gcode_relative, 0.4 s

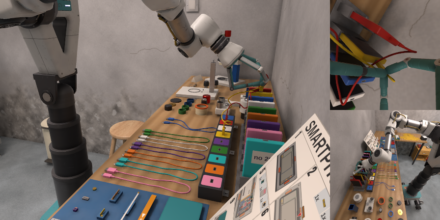R 744 90 175, 76 3 -65, 65 0 76, 0, tips 0 -3 162, 7 3 167, -7 2 168. Base. Camera 611 -766 409, -23 90 -36, 97 25 -1

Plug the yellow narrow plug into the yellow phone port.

G91 G1 X-0.3 Y-0.2 Z-9.2 A0.0 B0.0 C0.0 S13.9
M100 (thumb) 0.0 5.2 -3.5
M100 (index) -5.8 -3.2 -4.9
M100 (middle) 5.9 -3.6 -5.5
